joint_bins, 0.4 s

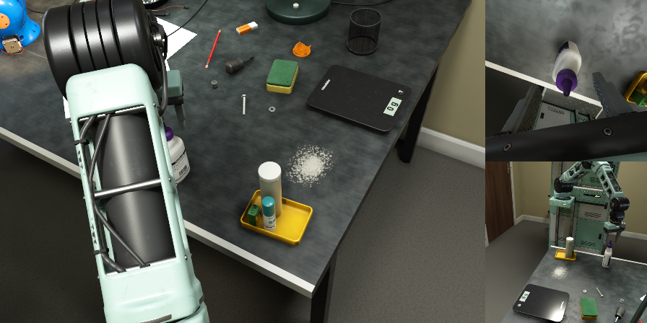R joints -44 51 -1 78 1 51 6, 664 294 167, 0 0 -100, 59 -81 0, 67. Torso joints 686. Camera 194 -252 885, 50 38 -78, 52 -85 -8

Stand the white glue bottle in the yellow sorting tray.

128 135 128 128 128 121 128 156 128
